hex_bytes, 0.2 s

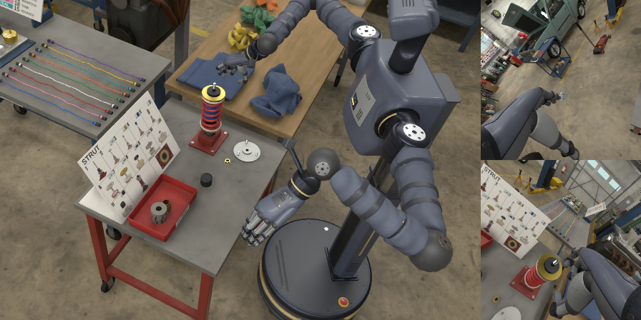R 100 1156 1382, -1 100 -2, -93 0 36, 32, tips 15 15 109, 16 79 109, 6 43 74, -10 40 66, -21 39 60. L 172 960 626, 0 100 0, 87 0 50, 96, tips 15 12 123, 21 -106 124, 4 -106 125, -13 -107 122, -28 -104 102. Base. Camera 1512, 9 76 65, 99 -11 0

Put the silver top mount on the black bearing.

7DF67C99F7FE8188FEACB800800800800800800800800800800800800800800800800800800800800800000800800800800800800800800800800800800800800800800800800
